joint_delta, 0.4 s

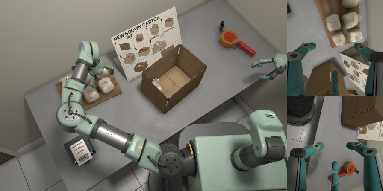R joints 93 65 -104 86 -69 73 146, 518 -321 210, 11 63 -77, 92 22 32, 66, tips 0 -41 147, 36 21 147, -35 20 146. L joints 116 68 -118 85 -112 98 24, 496 506 257, 10 0 -99, 77 64 8, 109, tips 0 62 147, 54 -31 147, -54 -31 147. Torso joints 419. Base. Camera -61 309 1252, 40 -2 -92, -4 -100 0

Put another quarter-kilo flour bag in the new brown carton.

R500500500500500500500501t500500500i500500500m500500500 L441526534426513469746501t500500500i500500500m500500500 B500500500
